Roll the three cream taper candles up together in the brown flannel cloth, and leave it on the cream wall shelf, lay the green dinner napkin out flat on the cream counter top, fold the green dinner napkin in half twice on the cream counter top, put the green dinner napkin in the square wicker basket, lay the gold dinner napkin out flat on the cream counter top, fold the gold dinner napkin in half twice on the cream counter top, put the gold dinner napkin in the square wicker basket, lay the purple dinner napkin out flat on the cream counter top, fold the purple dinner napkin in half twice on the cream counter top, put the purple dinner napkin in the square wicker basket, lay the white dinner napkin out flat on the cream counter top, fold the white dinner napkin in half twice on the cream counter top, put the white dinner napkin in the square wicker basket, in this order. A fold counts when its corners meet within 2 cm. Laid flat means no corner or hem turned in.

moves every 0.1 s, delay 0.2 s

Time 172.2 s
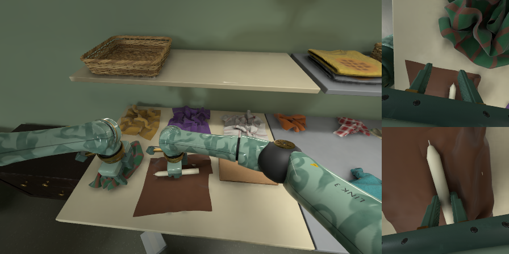C546 R483648325500600500495500600021e546576294 L439630313500600500510500599050e375561284 E506546

R500500499500500500510
R500499499500500500507
hold
hold
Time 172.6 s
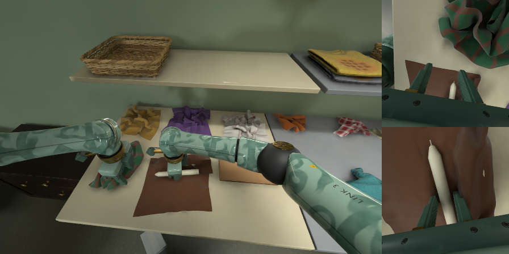C546 R483649325500600500495500600029e545577294 L439630313500600500510500599050e375561284 E506546

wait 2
R501496500
R501491500 L501500500501500500497
R501486499 L502501501
R501483499 L504501501
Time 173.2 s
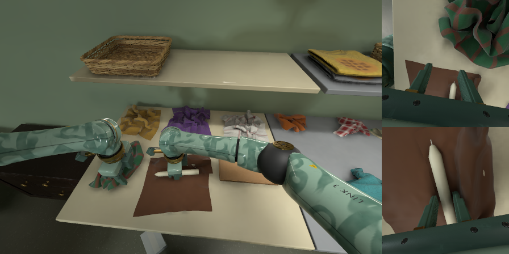C546 R483648325500600500495500600028e546576294 L439630313500600500510500599050e375561284 E506546

R501483499 L504501502
R502485499500500500503 L504502503
R505489499 L505502503
R508492499500501500500 L506502503500500500497
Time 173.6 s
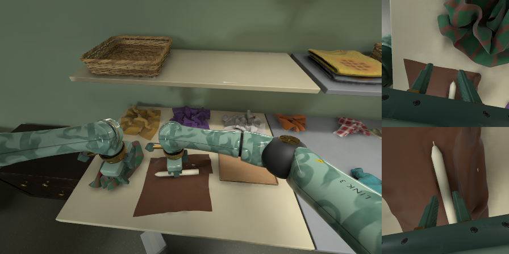C546 R483641325500600500495500600028e548573295 L440630314500600500510500599047e376562285 E506546

R514493499500502500500 L507502503500500500497
R520494499500503499500 L507502503
R525494499499503500500 L507502503
R528494498499503500503 L506503504
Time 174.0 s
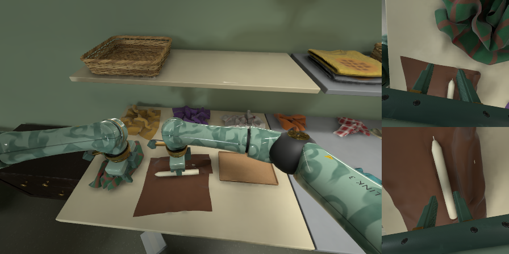C546 R487637324499600501496499600031e553571297 L443631315500600500510500599044e378563287 E506546

R531495498500503500500 L506503504
R533496498500503500503 L507502503
R534496498499503499500 L506502503
R533496498499503499500 L506502503500500500497
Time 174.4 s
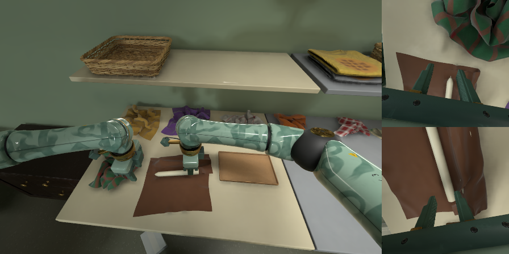C546 R498635324499600500501500600034e565569297 L446633317500600500510500599044e381565289 E506546

R531496498500503500500 L506502502
R529497498500503500500 L505502502
R526498498500503500500 L504502502
R521498498499502500504 L503501502
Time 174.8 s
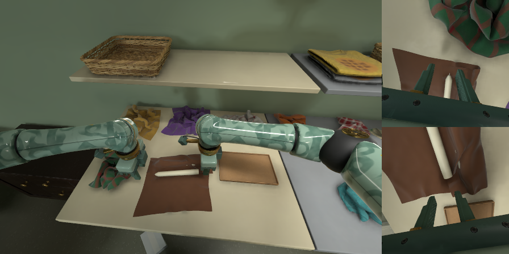C546 R513633323500600500506500600036e578568294 L448634318500600500510500599041e383566291 E506546

R515498499499502499500 L502500501
R509499499500502499500 L501500501
R504500499
hold
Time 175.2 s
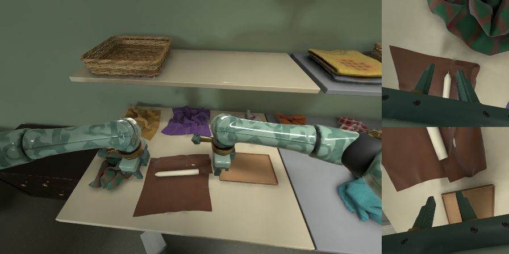C546 R522632322500600500509500600040e586566292 L450635319500600500510500599041e384566292 E506546

hold
R499501503500498500500
R498504506500496500500
R496508510500495500500
